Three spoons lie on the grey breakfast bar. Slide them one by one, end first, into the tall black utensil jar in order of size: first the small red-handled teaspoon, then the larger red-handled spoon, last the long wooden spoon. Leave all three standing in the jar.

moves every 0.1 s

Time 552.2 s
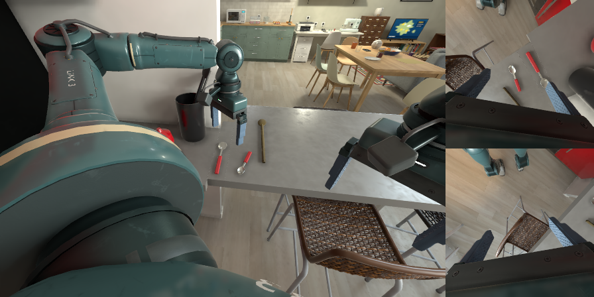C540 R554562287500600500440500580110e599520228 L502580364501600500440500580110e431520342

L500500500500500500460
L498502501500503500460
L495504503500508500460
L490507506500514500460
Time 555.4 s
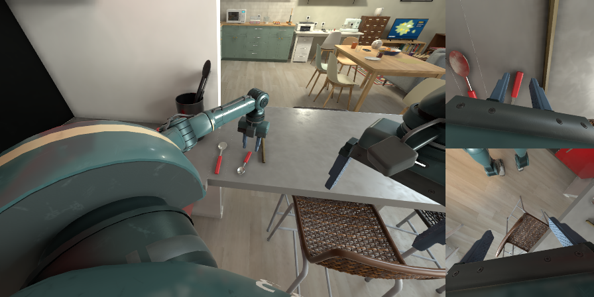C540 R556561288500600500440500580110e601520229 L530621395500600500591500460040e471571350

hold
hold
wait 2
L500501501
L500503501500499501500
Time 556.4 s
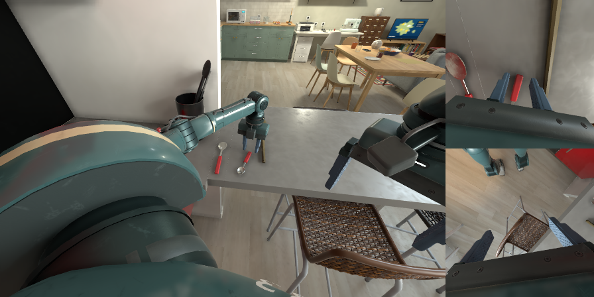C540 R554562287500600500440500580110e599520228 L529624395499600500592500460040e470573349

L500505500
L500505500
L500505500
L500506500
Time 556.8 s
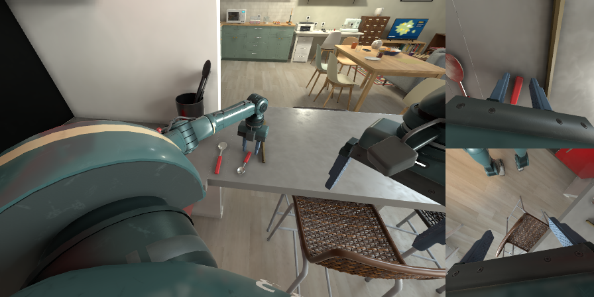C540 R554562287500600500440500580110e599520228 L529626395499600500591500460040e470573349

L500504500
hold
L500500500501500500460
hold
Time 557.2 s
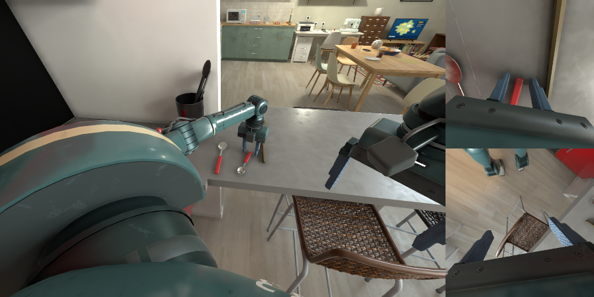C540 R554562287500600500440500580110e599520228 L529627395499600500591501460038e470574348

hold
hold
hold
hold
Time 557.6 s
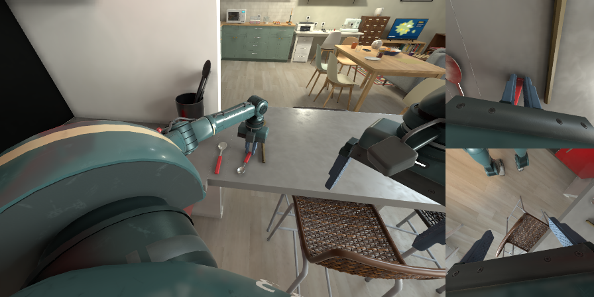C540 R556561288500600500440500580110e601520229 L530626396499600501592501460015e472573349

hold
hold
L500495500500500499500
L498488501501500498500
L495478503503500497500
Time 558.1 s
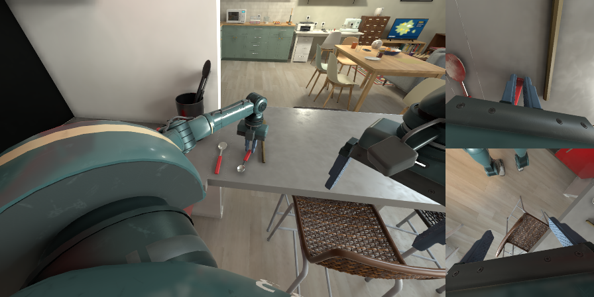C540 R556561288500600500440500580110e601520229 L530623396501600502592500460015e470572349

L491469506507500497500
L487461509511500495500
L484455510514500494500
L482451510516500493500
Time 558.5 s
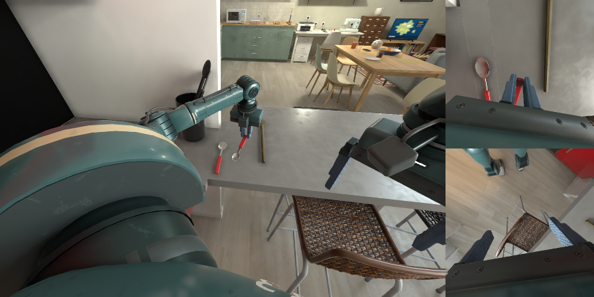C540 R556561288500600500440500580110e601520229 L524607400508598517592500460015e458567350

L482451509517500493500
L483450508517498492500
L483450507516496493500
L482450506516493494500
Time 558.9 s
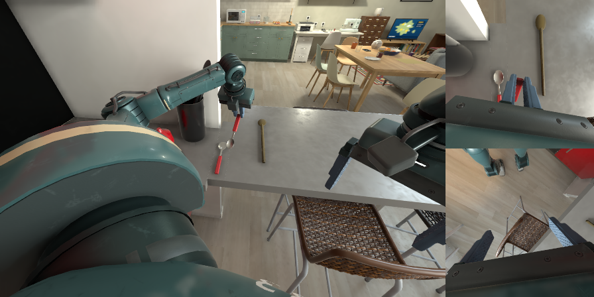C540 R554562287500600500440500580110e599520228 L514583403518587545593500464015e440557348

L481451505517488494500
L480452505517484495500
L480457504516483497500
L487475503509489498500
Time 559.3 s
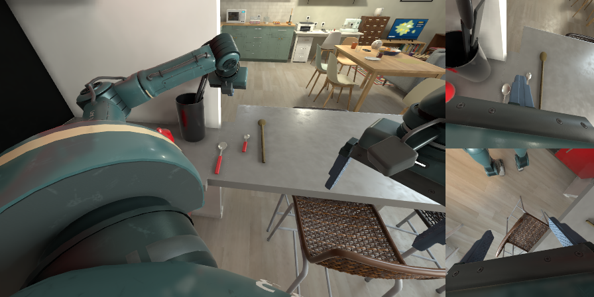C540 R554562287500600500440500580110e599520228 L506563405510572568599500485000e432547346

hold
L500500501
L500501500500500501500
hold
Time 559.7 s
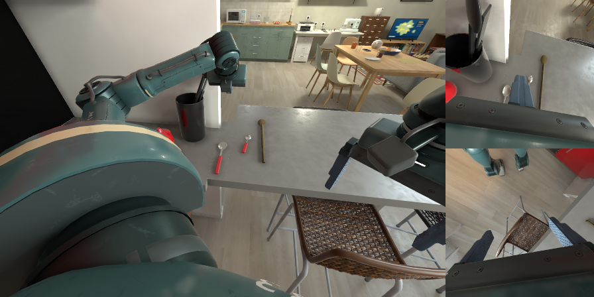C540 R556561288500600500440500580110e601520229 L506562406509572569599500487000e433546346

hold
L505508498498501500540
L510518496496502501500
L515529494493503502500
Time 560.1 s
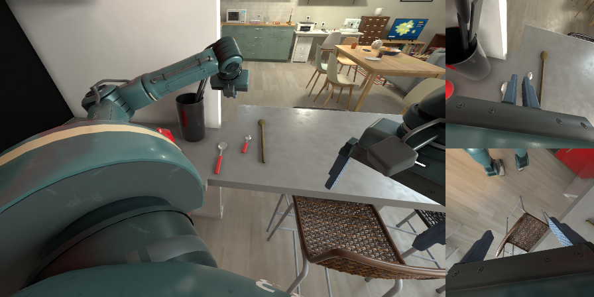C540 R554562287500600500440500580110e599520228 L508568404510575565599500485016e433549347

L518537493491503502500
L520544492490504502500
L520548491490505502500
L518550491489505502500
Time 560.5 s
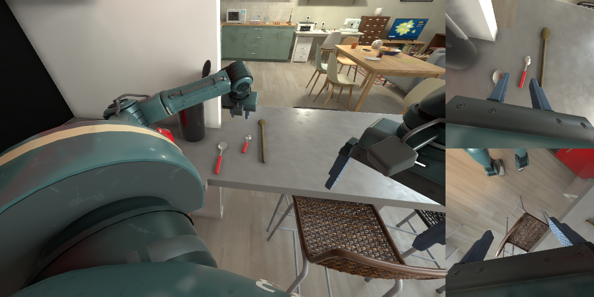C540 R556561288500600500440500580110e601520229 L518587401511584553598501479040e442557348

L515551492489504502500
L512550493489504502500
L508549494490505503500
L505546496492504502500
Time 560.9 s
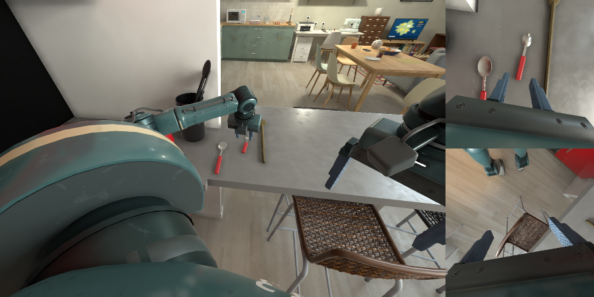C540 R556561288500600500440500580110e601520229 L523610398510592537596501472040e448566348

L503539497494502501500
L501528498496501501500
L500517499
L500508500500501500500
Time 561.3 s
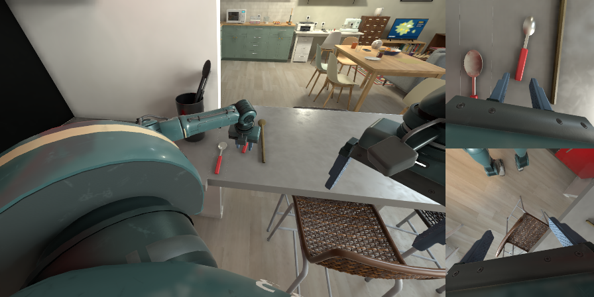C540 R556561288500600500440500580110e601520229 L524621397510594533596500471040e450570347

hold
hold
hold
L500501500500499500500
L499503500
